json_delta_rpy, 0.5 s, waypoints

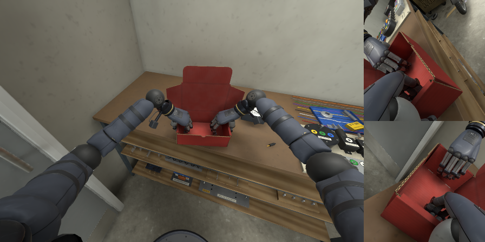R 602 -123 838, 1 -2 -100, -10 99 -3, 50, tips 15 14 124, 21 79 125, 4 79 125, -13 80 122, -27 82 109. L 578 78 851, 23 3 -97, 5 100 4, 26, tips 17 -24 124, 21 -66 124, 4 -65 124, -12 -66 122, -28 -68 109. Base. Head 8 45. Camera 127 12 1366, 70 10 -71, 14 -99 0

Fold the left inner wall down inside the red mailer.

{"right": {"position": {"x": 0.1, "y": -1.0, "z": -13.3}, "rotation": {"roll": -1.3, "pitch": 0.2, "yaw": 0.1}, "grip": 0.57, "thumb": {"thumb_x": -0.1, "thumb_y": 0.2, "thumb_z": 0.0}, "index": {"index_x": 1.0, "index_y": 9.1, "index_z": 1.0}, "middle": {"middle_x": -0.1, "middle_y": 3.0, "middle_z": 1.2}, "ring": {"ring_x": 0.0, "ring_y": 0.1, "ring_z": 0.0}, "little": {"little_x": 0.1, "little_y": -0.3, "little_z": -0.2}}, "left": {"position": {"x": 2.6, "y": 3.4, "z": -2.4}, "rotation": {"roll": -3.6, "pitch": -4.3, "yaw": -1.7}, "grip": 0.06, "thumb": {"thumb_x": 1.3, "thumb_y": -26.9, "thumb_z": -8.0}, "index": {"index_x": -0.4, "index_y": 11.2, "index_z": -2.9}, "middle": {"middle_x": 1.0, "middle_y": 6.3, "middle_z": -0.6}, "ring": {"ring_x": 0.0, "ring_y": 3.1, "ring_z": 0.0}, "little": {"little_x": 0.0, "little_y": 3.1, "little_z": 0.0}}}
